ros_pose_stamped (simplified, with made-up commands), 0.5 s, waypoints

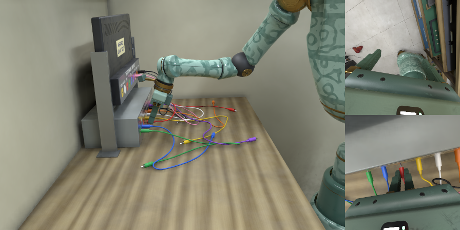R 327 -654 834, 22 -30 -93, -80 -59 1, 11. L 461 242 885, 0 0 -100, 0 -100 0, 110. Base. Camera 1176 180 1230, -72 -62 -31, -64 77 -5
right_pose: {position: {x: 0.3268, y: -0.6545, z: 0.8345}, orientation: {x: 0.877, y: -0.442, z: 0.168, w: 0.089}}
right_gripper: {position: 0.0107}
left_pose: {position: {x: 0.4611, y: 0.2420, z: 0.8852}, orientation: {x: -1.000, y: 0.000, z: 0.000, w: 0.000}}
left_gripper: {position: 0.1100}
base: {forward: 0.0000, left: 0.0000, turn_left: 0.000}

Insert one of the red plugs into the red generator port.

right_pose: {position: {x: 0.3340, y: -0.6648, z: 0.8340}, orientation: {x: 0.876, y: -0.443, z: 0.169, w: 0.090}}
right_gripper: {position: 0.0000}
base: {forward: 0.0000, left: -0.0002, turn_left: 0.000}
